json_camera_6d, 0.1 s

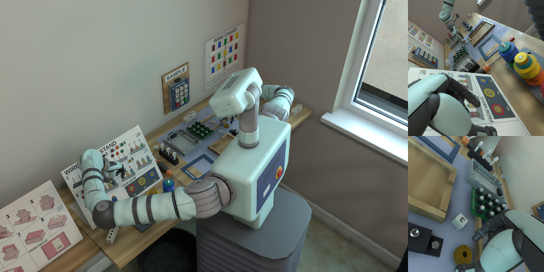R 118 -68 2183, 0 74 67, -95 21 -24, 25, tips 13 14 105, 13 66 105, 6 37 62. L -347 176 1694, 0 75 67, -60 53 -60, 22, tips 13 -15 105, 13 -63 105, 5 -37 62. Base. Camera 1441, 0 -74 -67
{"right": {"position": [0.118, -0.068, 2.183], "rotation": [0.322, 0.633, -0.704, -0.947, 0.212, -0.242], "gripper": 0.025, "thumb": [0.013, 0.014, 0.105], "index": [0.013, 0.066, 0.105], "middle": [0.006, 0.037, 0.062]}, "left": {"position": [-0.347, 0.176, 1.694], "rotation": [0.801, 0.402, -0.444, -0.599, 0.532, -0.598], "gripper": 0.022, "thumb": [0.013, -0.015, 0.105], "index": [0.013, -0.063, 0.105], "middle": [0.005, -0.037, 0.062]}, "base": [0.000, 0.000, 0.000]}

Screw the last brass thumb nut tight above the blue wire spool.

{"right": {"position": [0.117, -0.066, 2.185], "rotation": [0.322, 0.633, -0.704, -0.947, 0.212, -0.242], "gripper": 0.022, "thumb": [0.013, 0.017, 0.105], "index": [0.013, 0.064, 0.105], "middle": [0.006, 0.037, 0.062]}, "left": {"position": [-0.347, 0.176, 1.694], "rotation": [0.801, 0.402, -0.444, -0.599, 0.532, -0.598], "gripper": 0.022, "thumb": [0.013, -0.016, 0.105], "index": [0.013, -0.063, 0.105], "middle": [0.005, -0.037, 0.062]}, "base": [0.000, 0.000, 0.000]}
